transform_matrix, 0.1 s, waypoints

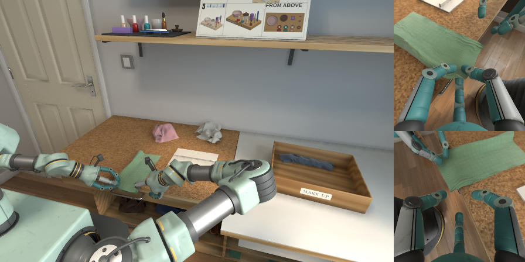R 468 -50 34, 28 69 -67, 68 -64 -37, 55, tips 0 -36 146, 31 18 146, -31 18 146. L 470 97 19, 44 -66 -61, -55 -74 39, 11, tips 0 13 147, 13 -8 147, -11 -7 147. Base. Camera -141 -421 666, 85 22 -47, 25 -97 1
right matrix: 0.682 0.676 0.279 0.468 0.349 -0.636 0.688 -0.050 0.643 -0.372 -0.670 0.034; gripper: 0.055; thumb: 0.000 -0.036 0.146; index: 0.031 0.018 0.146; middle: -0.031 0.018 0.146
left matrix: 0.709 -0.547 0.444 0.470 -0.159 -0.738 -0.656 0.097 0.687 0.395 -0.610 0.019; gripper: 0.011; thumb: 0.000 0.013 0.147; index: 0.013 -0.008 0.147; middle: -0.011 -0.007 0.147
base: 0.000 0.000 0.000

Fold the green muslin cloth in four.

right matrix: 0.682 0.674 0.284 0.468 0.347 -0.639 0.686 -0.050 0.644 -0.369 -0.670 0.034
left matrix: 0.712 -0.534 0.455 0.469 -0.145 -0.747 -0.649 0.099 0.687 0.396 -0.609 0.018; gripper: 0.004; thumb: 0.000 0.009 0.147; index: 0.009 -0.005 0.147; middle: -0.008 -0.004 0.147
base: 0.000 0.000 0.001
